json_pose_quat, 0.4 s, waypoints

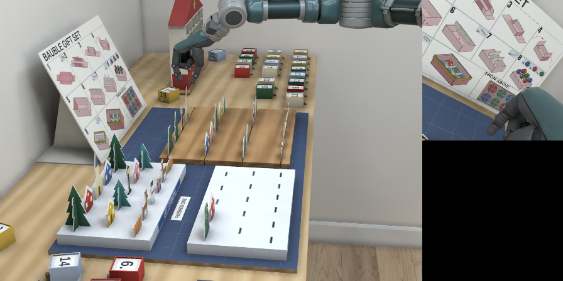R 749 -375 143, 11 -1 -99, 97 -22 11, 10, tips 16 29 124, 15 64 126, 7 43 74, -10 40 66, -22 39 59. Base. Camera 498 1237 654, 11 -91 -39, -99 -11 -2
{"arm": {"position": [0.749, -0.375, 0.143], "rotation": [0.038, 0.779, 0.624, 0.039], "gripper": 0.010, "thumb": [0.016, 0.029, 0.124], "index": [0.015, 0.064, 0.126], "middle": [0.007, 0.043, 0.074], "ring": [-0.010, 0.040, 0.066], "little": [-0.022, 0.039, 0.059]}, "base": [0.000, 0.000, 0.000]}

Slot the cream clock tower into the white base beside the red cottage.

{"arm": {"position": [0.749, -0.374, 0.111], "gripper": 0.003, "thumb": [0.015, 0.034, 0.124], "index": [0.016, 0.056, 0.126], "middle": [0.006, 0.043, 0.074], "little": [-0.021, 0.040, 0.059]}}
